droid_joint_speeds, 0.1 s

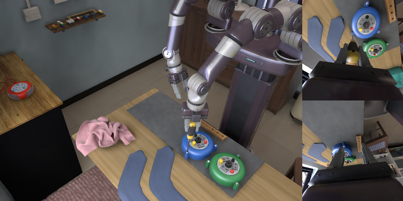R joints 8 25 63 83 66 29 -161, 361 -129 165, -1 45 -89, -100 0 1, 52. L joints -12 51 23 64 0 41 61, 546 81 220, 1 0 -100, -76 66 -1, 31. Torso joints 870. Base. Camera 1125 474 976, -50 -55 -67, -74 67 0

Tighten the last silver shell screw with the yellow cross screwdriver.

[0.00, 0.00, 0.00, 0.00, 0.00, 0.00, 0.00, 0.44, 0.00, 0.04, -0.04, -0.04, -0.02, 0.08, 2.27, 0.84, 0.000, 0.000, 0.000, 0.00]
